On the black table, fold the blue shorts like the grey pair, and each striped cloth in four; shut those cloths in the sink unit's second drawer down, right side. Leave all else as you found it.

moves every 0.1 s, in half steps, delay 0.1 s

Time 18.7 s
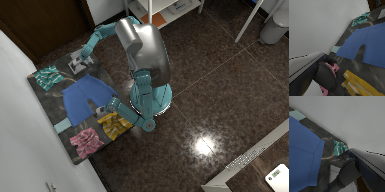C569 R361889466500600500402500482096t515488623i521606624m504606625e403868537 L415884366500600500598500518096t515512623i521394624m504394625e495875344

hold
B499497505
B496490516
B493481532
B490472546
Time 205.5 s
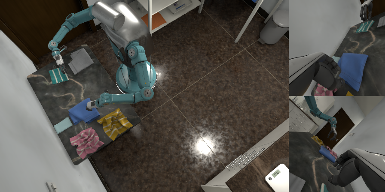C569 R330895460518586453530450419031t515524624i521569626m504569626e340866567 L399882374491600499599509510026t515474624i521432625m504432625e493854392

B485567500
B485568499
B485568499
B485568500
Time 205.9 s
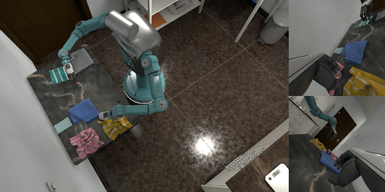C569 R353895440518586453530450419031t515524624i521569626m504569626e363866547 L422882354491600499599509509026t515474624i521432625m504432625e516854371

B485568500
B486566500
B486564500
B486562500
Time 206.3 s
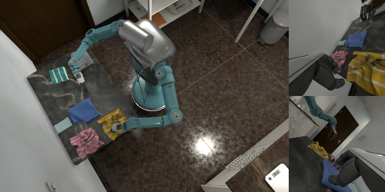C569 R376895419518586453530450419031t515524624i521569626m504569626e386866526 L445882333491600499599509509026t515474624i521432625m504432625e539854351

B487558500
B488554500
B489550500
B490545500
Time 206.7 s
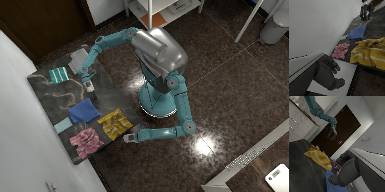C569 R396895402518586453530450419031t515524624i521569626m504569626e406866508 L465882316491600499599509509026t515474624i521432625m504432625e559854333

B491540500
B493534500
B494528500
B495522500
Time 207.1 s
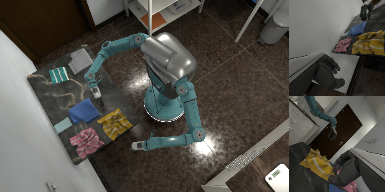C569 R409895390518587453530450419031t515524624i521569626m504569626e420866496 L478882304491600499599509509026t515474624i521432625m504432625e573854320

B497515500
B498508500
hold
hold
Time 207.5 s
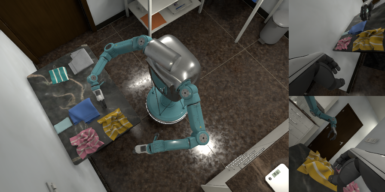C569 R413895386518587453530450419031t515524624i521569626m504569626e426866491 L483882300491600499599509509026t515474624i521432625m504432625e579854315

hold
hold
hold
hold
R499500496504506499500t500497500i500503500m500504500 L489504509500498500500t500505500i500495500m500495500
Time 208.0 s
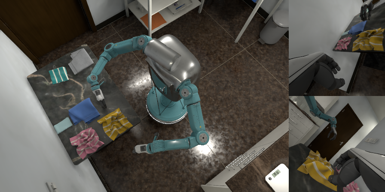C569 R413895387518586453530450419031t515524624i521569626m504569626e426866491 L482882300491600499599509509026t515474624i521432625m504432625e579854315

R499502488507514499500t500491500i500509500m500510500 L477508516500496500500t500511500i500490500m500489500
R496502485509518498500t500488500i500512500m500513500 L470510521500496497500t500511500i500489500m500489500
R496500485509520498500t500490500 L467510523500494497500t500508500
R498502484512522499500 L463512524500494500500
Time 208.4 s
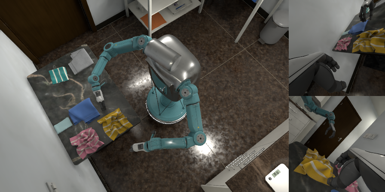C569 R412895384515589456521454414049t515515624i521579626m504580626e425865491 L478884304493600499599507512046t515483624i521423625m504422625e575856315

R496502482512524499500 L460512526500494500500
R495502481513526497500 L458514530500492497500
R496502478514526499500 L453514531500492497500
R496502475516528498500 L450516534502492499500
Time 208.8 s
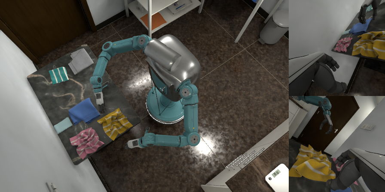C569 R411896381508593463504463407056t515512624i521582626m504583626e423861490 L469887310494600499598506518050t515485624i521421625m504421625e566860316

R495502474516532498500 L449518535500492500500
R495504474516534498500 L445518537499492498500
R495504474516534498500 L444518539500490497500
R493502472516534498500 L444516539500490497500
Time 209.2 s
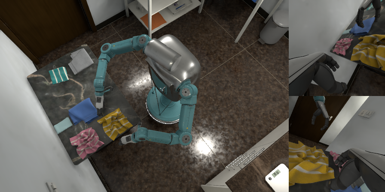C569 R410897375502596473482474405056t515512624i521582626m504583626e421857484 L457891318495600499597505524050t515485624i521421625m504421625e554864318

R492502473516534498500e500492452 L447516536502492499500
R493504475515532496500 L449516535500492500500
R494502477513530497500 L452516533500492500500
R496502478514526499500 L456516532500492497500
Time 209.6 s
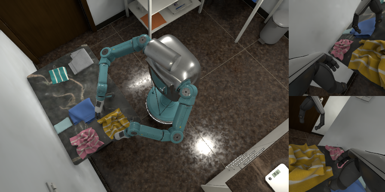C569 R408897370500599484458486410056t515512624i521582626m504583626e422856474 L446894326497600499595503530050t515485624i521421625m504421625e541867323

R495502481514524499500 L461512528500494497500
R496502482512522499500 L464510525500494500500
R496504485509520498500 L467510523500494500500
R496502485509518498500 L469510522500496500500
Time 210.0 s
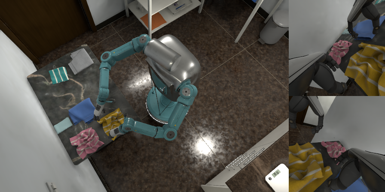C569 R407898366499600494443494418056t515512624i521582626m504583626e423855464 L437897332498600500594502535050t515485624i521421625m504421625e531868328

R497502487509516498500 L474510518500496500500
L485506509
R500500497 L495500504
L498498501
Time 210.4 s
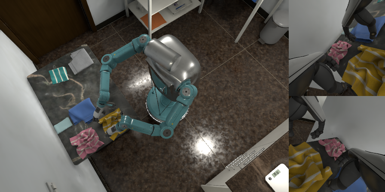C569 R407898365500600499436499424056t515512624i521582626m504583626e425854457 L433898335499600500593501537050t515485624i521421625m504421625e526869331

hold
R500504500500502500500 L500502500
R500514503501506502500 L497512500500498500500
R498526504501508502500 L493526498
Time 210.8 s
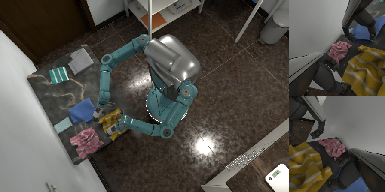C569 R407899364499600499435499424056t515512624i521582626m504583626e425854457 L433899335498600499593502537050t515485624i521421625m504421625e526869332

R498536507500512500500 L493538498500496500500
R498542507500514500500 L494544499500494500500
R499546506500514500500 L497546500e501510507
R500546503500512500500 L500544500500496500500
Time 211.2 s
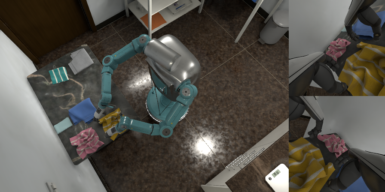C569 R406907366499600499428499430056t515512624i521582626m504583626e427858457 L431907335499600500592501540050t515485624i521421625m504421625e526872334

R500538500 L503538500
R500530500500502500500 L502532503
R500518500e500500497 L501516502
hold
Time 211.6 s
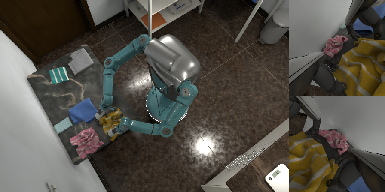C569 R406915366499600499425499434056t515512624i521582626m504583626e429861456 L432915335499600500591501542050t515485624i521421625m504421625e527874335

hold
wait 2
R500500500 L500502500
R500504500 L500506500
R500508500 L500510500
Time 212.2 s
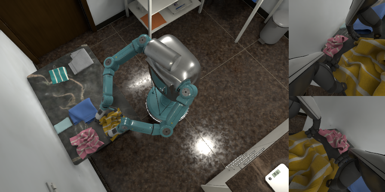C569 R406915366499600499425499434056t515512624i521582626m504583626e429861456 L432915335499600500591501542050t515485624i521421625m504421625e527874335

R500508500 L500510500
R500506500 L500508500
R500508500 L500508500
R500508500 L500512500
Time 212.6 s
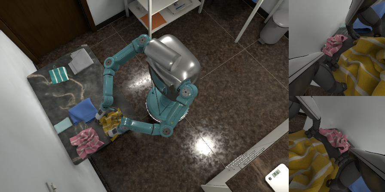C569 R406916366499600499425499434056t515512624i521582626m504583626e429861456 L432916335499600500591501542050t515486624i521421625m504421625e527875336

R500510500 L500514500
Lt501500500
R500512500 L502512499
hold
R500510500 Lt502500500
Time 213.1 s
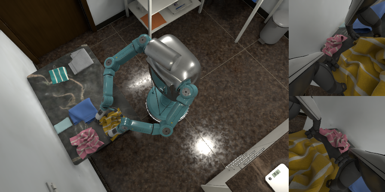C569 R406916366499600499425499434056t515511624i521582626m504582625e429862456 L432917335499600500591501542050t514486624i521421625m504421625e527875336

Ri500501499 Lt503500501
Rm501500499
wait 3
Rm499500501 L502512499500500500500
R498510501502500499500 L502510499500500497500t503500500
hold
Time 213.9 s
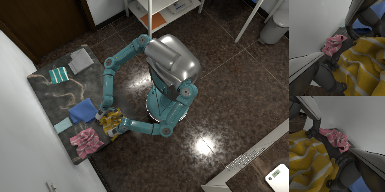C569 R406916366500600500425499434057t515511624i521583625m504582625e429862456 L432916335500600500591500541050t515485624i521421625m504421625e527875336

R500510500502502499500 L500510500500500497500
R501510502503502498500 L500510500
R500510503503500498500t501501500 L500512500503498498500
R500510503503500498500i500500501 Li500500501
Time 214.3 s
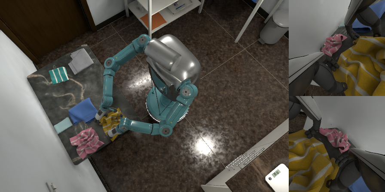C569 R406916366500600501425501434056t515511624i521583625m504582625e429861455 L432917335501600500591499541050t516486624i521421625m504421625e526874336

L500512500502500496500m500499501
hold
L503512500500500497500
L503514500i500498500
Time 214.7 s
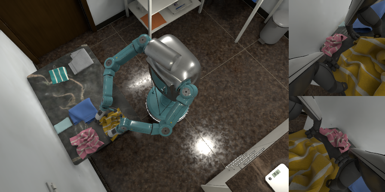C569 R406916366500600501425501434056t515512624i521582626m504582625e429861455 L431916335501600501591498542049t517486624i521422626m504421625e525874336

R500512503m500501501 Lt499500501
Ri500499500
Lt499500500m500498501
Lt499500500i500498500
hold
R500512503502500499500 Lt498500500m501498501
R500512503500500500500m501501500 L503512500
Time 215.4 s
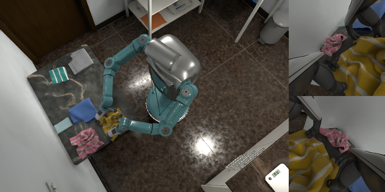C569 R406916366500600501425500434056t516512624i521582626m504582625e429861455 L431916335501600500591499542050t516486625i521421625m504421625e525874336

Lt498500499
Rt499500500 Lm500498501
hold
R501512502i501500500m500501501
hold
Lt501500500
hold
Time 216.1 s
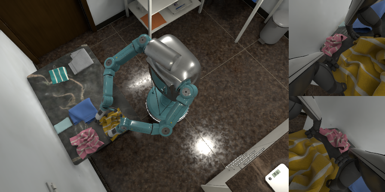C569 R406916366499600500425499434056t515512624i522582626m505582625e429862455 L432916335501600500591499542050t515486624i521420625m504421625e525874336

Ri500500499m499501500
Rt500505500i500495500m499495500 L502514499t500495500i500505500m500504500
L502514499502500499500m500505500
R500514503i499495500 L503514500500500500500i500505500
Rt500505500i500495500m500495500 Lt500496500i500505500m500505500
Ri500495500m500495500 Li500505500m500504500
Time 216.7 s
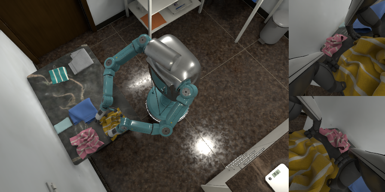C569 R406916366500600500425500434049t515514624i521578625m504578625e429862455 L432917335500600500591500542042t514482624i521424625m504425625e526875336

Rt500504500i500495500m500495500 L502514499t501497500i500505500m500504500
Rt500504500i500495500m500495500 Lt501496500i500505500m500504500
Rt500504500i500495500m500495500 Li500505500m500504500
R498512501t500505500i500495500m500496500 Lt501496500i500505500m500504500
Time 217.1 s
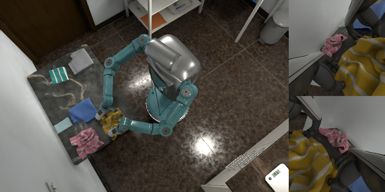C569 R406916366500600500425500434041t515516624i521573625m504572625e429862455 L431916335500600500591500542035t515480624i521429625m504430625e526875336

Rt500505500i500495500m500496500 Lt500496500i500505500m500504500
R501514502t500505500i500495500m500496500 Li500505500m500504500
R501514502t500505500i500495500m500496500 Lt500496500i500505500m500504500
Rt500505500i500495500m500496500 Lt500496500i500505500m500504500
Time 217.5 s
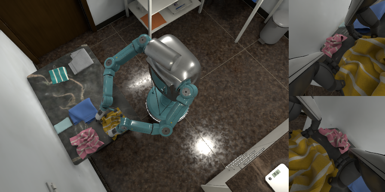C569 R406916366500600500425500434032t515520624i521567625m504567625e429861455 L431916335500600500591500542027t515477624i521435625m504435625e526875336

Rt501505500i500495500m500496500 Lt501496500i500505500m500504500
Rt501506500i500495500m500496500 Lt501495500i500505500m500504500
R500512503t501506500i500495500m500496500 Lt501495500i500505500m500504500
Rt500506500i500495500m500496500 Lt501495500i500505500m500504500
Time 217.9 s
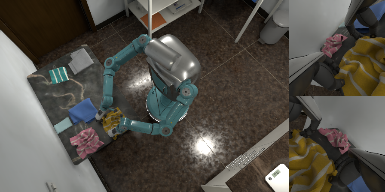C569 R406916366500600500425500434024t515524625i521562625m504562625e429861455 L432916335500600500591500542019t515474624i521440625m504440625e526874336

Rt500506500i500495500m500496500 Lt500495500i500505500m500504500
Rt500506500i500495500m500496500 Lt500495500i500505500m500504500
Rt500507500i500495500m500496500 Lt500495500i500505500m500504500
R500514500t500507500i500495500m500496500 Lt500495500i500505500m500504500
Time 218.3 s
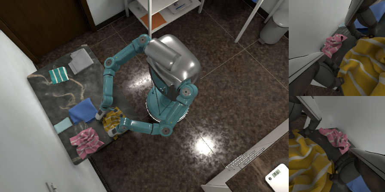C569 R406916366500600500425500434013t515529625i521556625m504557625e429861455 L432916335500600500591500542009t515470624i521446625m504445625e526874336

Rt500507500i500495500m500495501 Lt501494500i500505499m500504500
Rt501503499i500494499m500495500 Lt501494500i500505499m500504500
R498512501t501502499i500494499m500495500 Lt501499500m500505500
Rm500494499 Lm500505500
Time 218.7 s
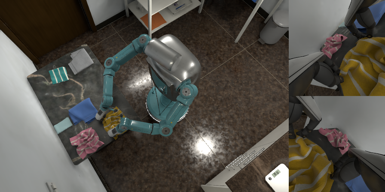C569 R406916366500600500425500434005t514532625i521551626m504552626e429861455 L432916335501600500591499542002t515467625i521450625m504449625e526874336

Rt501507499i499498499m500499499 Lt501494498m500501499
Rt502511498i499496499m500499499 L502514499t501489498i500504499m500500499
Rt502516496i499494497m500498498 Lt501485496i499507497m500501498
hold
